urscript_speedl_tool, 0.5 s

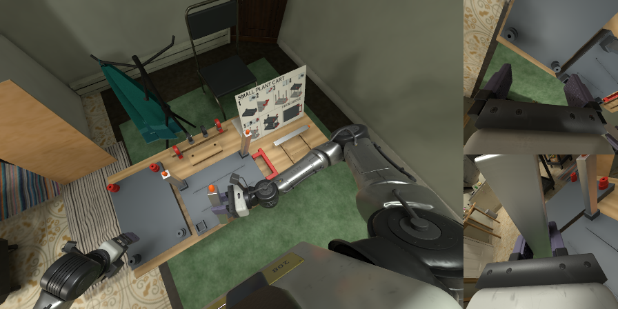R -52 572 38, -96 23 -18, -8 38 92, 30. L -359 605 -107, -2 100 8, 55 -6 83, 94. Base. Head -29 69. Camera 870, 0 93 36, 100 0 0

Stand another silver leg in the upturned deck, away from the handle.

speedl(in_tool([-0.031, -0.081, 0.158, 0.42, 0.00, -0.58]), a=5) # right
rq_move(255) # right
speedl(in_tool([0.000, 0.000, 0.000, 0.00, 0.00, 0.00]), a=5) # left
rq_move(0) # left
set_base([0.000, 0.000, 0.000])
set_head([0.00, 0.00])
